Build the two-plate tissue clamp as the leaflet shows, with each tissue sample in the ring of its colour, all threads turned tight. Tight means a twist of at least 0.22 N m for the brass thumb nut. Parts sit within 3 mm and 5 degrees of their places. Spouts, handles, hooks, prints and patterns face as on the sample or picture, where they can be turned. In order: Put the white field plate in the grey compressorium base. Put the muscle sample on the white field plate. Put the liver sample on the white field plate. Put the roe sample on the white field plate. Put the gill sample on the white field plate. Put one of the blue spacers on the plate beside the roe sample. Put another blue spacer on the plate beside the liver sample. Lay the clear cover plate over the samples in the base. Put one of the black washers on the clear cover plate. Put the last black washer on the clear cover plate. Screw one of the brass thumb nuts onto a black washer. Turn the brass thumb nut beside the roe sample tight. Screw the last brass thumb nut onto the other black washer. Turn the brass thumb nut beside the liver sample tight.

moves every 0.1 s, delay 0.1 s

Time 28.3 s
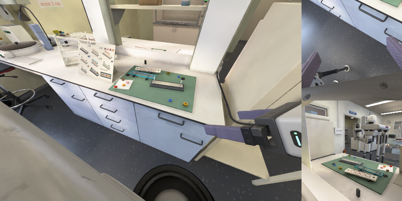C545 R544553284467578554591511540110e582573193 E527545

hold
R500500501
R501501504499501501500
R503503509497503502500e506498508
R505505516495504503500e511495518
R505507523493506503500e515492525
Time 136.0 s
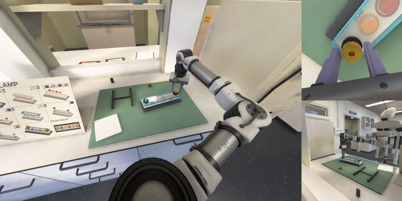C546 R543611380500600500402500518039e577568297 E503546

R500500500500462500500
hold
R500500500
hold
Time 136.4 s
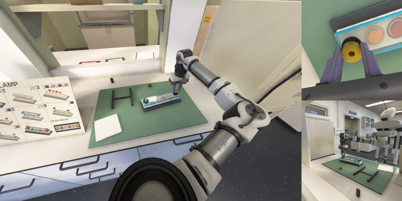C546 R543612380500600500403500474029e576569298 E503546

hold
R500500500500523500490
R500500500500546500490
R500500500500560500490
R500500500500561500500
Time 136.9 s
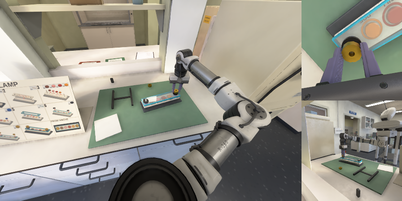C546 R543612380500600500401500513029e576568298 E503546

R500500500500561500500
R500500500500561500500
R500500500500561500500
R500500500500561500500e500498500
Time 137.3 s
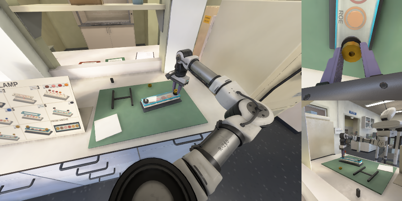C546 R543612380500600500444500583029e576566297 E503546

R500500500500561500500
R500500500500561499500
R500500500500561499500
R500500500500561500500
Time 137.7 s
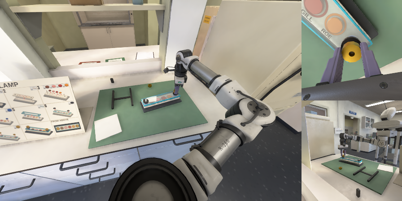C546 R543612380500600500525500597029e576565297 E503546

R500500500500561500500
R500500500500561499500
R500500500500561499500
R500500500500561500500
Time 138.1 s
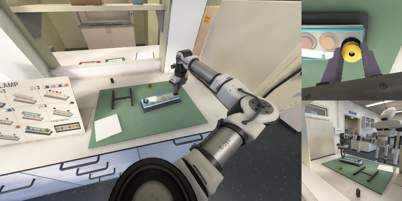C546 R543612380500600500589500546029e576562297 E503546

R500500500500561500500
R500500500500560499500
R500500500500560499500
R500500500500561500500
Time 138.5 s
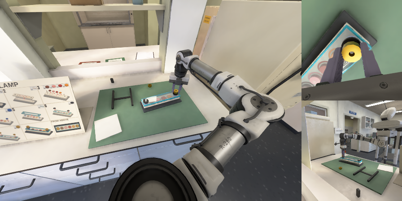C546 R543612380500600500597500475029e575559296 E503546

R500500500500561500500
R500500500500561499500
R500500500500561499500
R500500500500561500500
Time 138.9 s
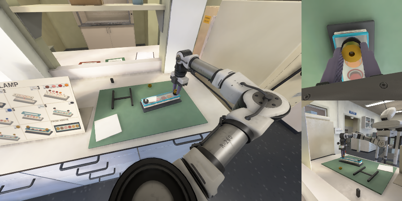C546 R543612380500600500537500407029e575555295 E503546

R500500500500561500500
R500500500500561500500
R500500500500561500500e496490500
R500500500500557500510
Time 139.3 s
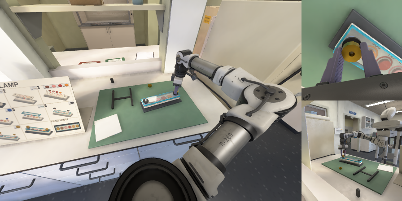C546 R543612380500600500455500411029e573550295 E503546

R500500500500537500500
R500500500500516500500
hold
hold
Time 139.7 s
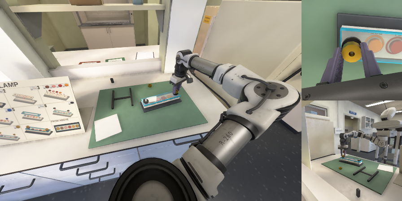C546 R543612380500600500421500439033e572547295 E503546

hold
R500500500500496500500
R500500500500476500500
R500500500500455500500
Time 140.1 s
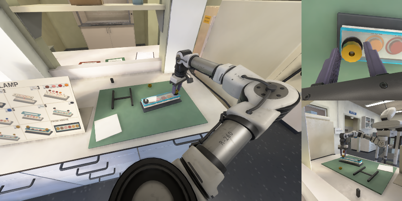C546 R543612380500600500424500435039e572547295 E503546

R500500500500442500500
R500500500500440500500
R500500500500439500500
R500500500500439500500
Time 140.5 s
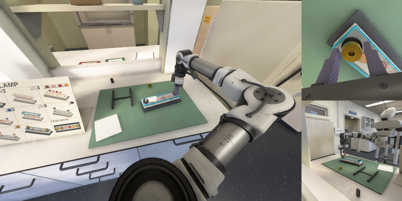C546 R543612380500600500491500400039e574551295 E503546

R500500500500439500500
R500500500500439500500e503514502
R500500500500439500500
R500501500500439500500
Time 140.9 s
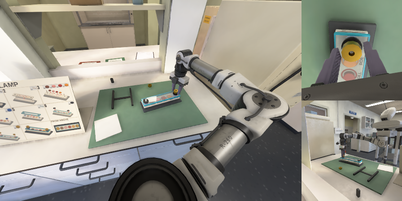C546 R543612380500600500561500420039e575556296 E503546

R500500500500439500500
R500500500500439500500
R500500500500439500500
R500500500500439500500
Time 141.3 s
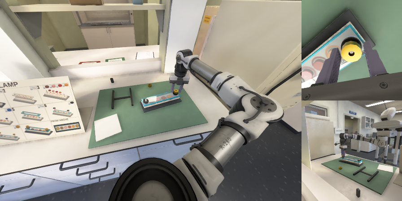C546 R543612380500600500600500503039e576560296 E503546

R500500500500439500500
R500500500500440500500
R500501500500440500500
R500500500500439500500
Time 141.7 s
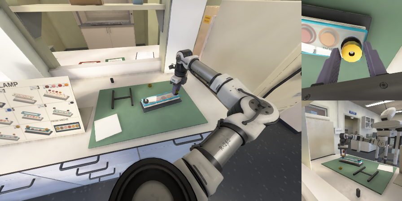C546 R543612380500600500565500576039e576563296 E503546

R500500500500439500500
R500500500500439500500
R500500500500439500500
R500500500500439500500
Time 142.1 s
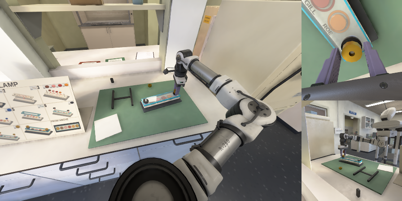C546 R543612380500600500487500599039e576565297 E503546

R500500500499439500500
R500500500499439500500
R500500500500439500500
R500500500500439500500e500507502
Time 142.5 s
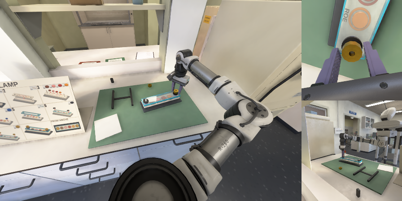C546 R543612380500600500417500556039e576567297 E503546

R500500500500439500500
R500500500500443500489
R500501500500463500500
R500500500500484500500
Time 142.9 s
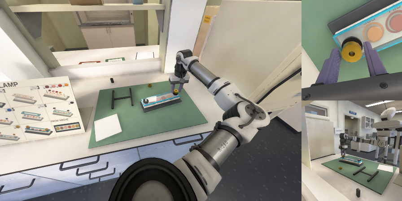C546 R543612380500600500402500480039e576569297 E503546

hold
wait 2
R500500500500501500496
hold
R500500500500500500500
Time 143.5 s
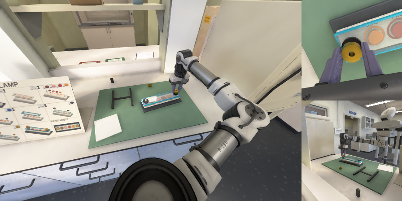C546 R543612380500600500404500474031e576570298 E503546

hold
hold
R500500500500523500490
R500500500500547500500
R500500500500560500500
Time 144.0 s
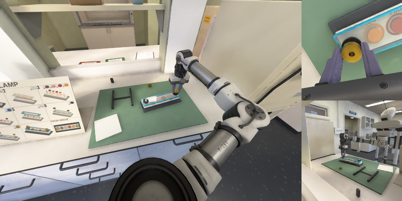C546 R543612380500600500400500493031e576569298 E503546

R500500500500561500500
R500500500500561500500
R500500500500561500500
R500500500500561500500
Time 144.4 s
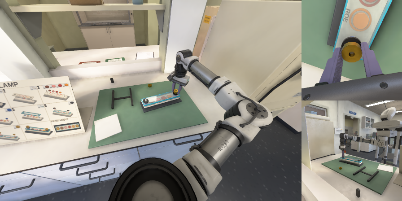C546 R543612380500600500428500569031e576567297 E503546

R500500500500561500500e500497499
R500500500500561500500
R501500500500561500500
R501500500500560499500
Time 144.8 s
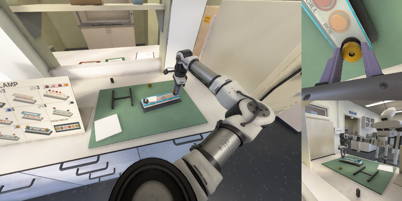C546 R543612380500600500493500600031e576566297 E503546

R501500500500561499500
R500500500500561500500
R500500500500561500500
R500500500500561500500
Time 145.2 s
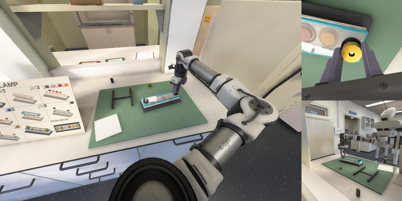C546 R543612380500600500577500564031e576563297 E503546

R500500500500561500500
R500500499500561499500e499495500
R500500499500561499500
R500500499500561500500
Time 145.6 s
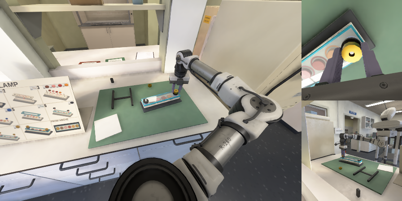C546 R543612380500600500599500485031e576560296 E503546

R500500499500560500500
R500500500500560499500
R500500500500561500500
R500500500500561500500
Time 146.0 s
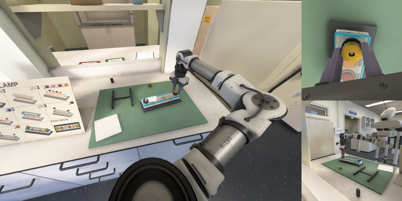C546 R543612380500600500556500417031e575557296 E503546

R500500500500561500500
R500500500500561500500
R500500500500561500500
R500500500500561500500
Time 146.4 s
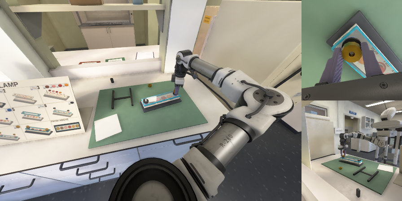C546 R543612380500600500485500401031e574553295 E503546

R500500500500557500510
R500500500500538500508
hold
hold
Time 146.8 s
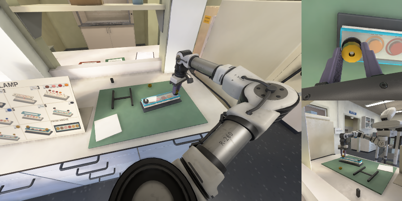C546 R543613380500600500422500438035e572548295 E503546

R500500500500496500500
R500500500500476500500
R500500500500455500500
R500500500500442500500
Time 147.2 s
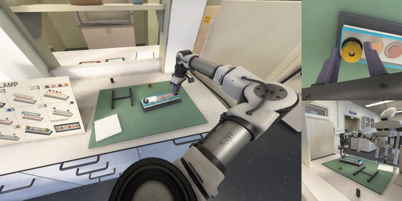C546 R543613380500600500435500424039e573548295 E503546

R500500500500440500500
R500500500500439500500
R500500500500439500500e504514502
R500500500500439500500
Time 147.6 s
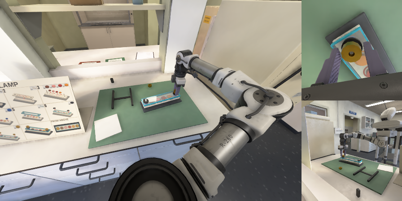C546 R543613380500600500513500401039e574553295 E503546

R500500500500439500500
R500500500500439499500
R500500500500439500500
R500500500500439500500
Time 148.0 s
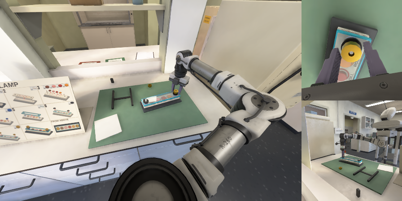C546 R543613380500600500576500435039e575558296 E503546

R500500500500439500500
R500501500500439500500
R500500500500439500500
R500500500500439500500
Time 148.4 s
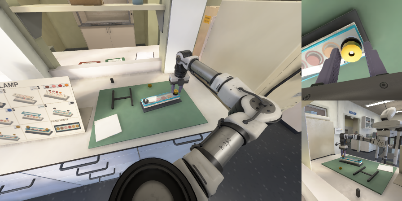C546 R543613380500600500597500524039e576561296 E503546

R500500500500439500500
R500500500500439500500e501511502
R500500500500439500500
R499501500499439500500
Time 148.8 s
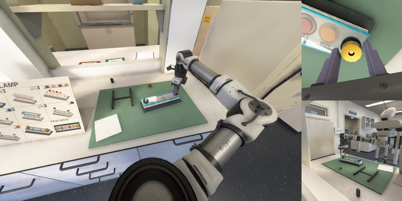C546 R543612380500600500547500588039e576564296 E503546

R500500500500440500500
R500500500500440500500
R500500500500439500500
R500500500499439500500
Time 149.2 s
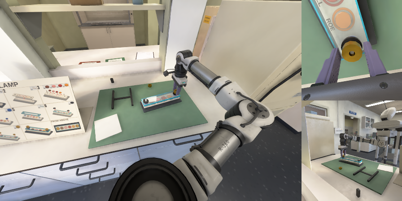C546 R543613380500600500466500594039e577567297 E503546

R500500500499439500500
R500500500500439500500
R500500500500439500500
R500500500500439500500
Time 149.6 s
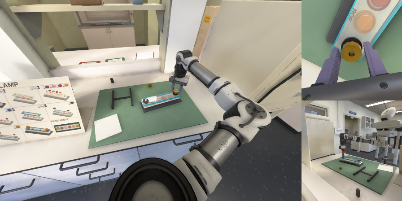C546 R543613380500600500407500537039e576568297 E503546

R500500500500443500488
R500500500500462500500
hold
hold
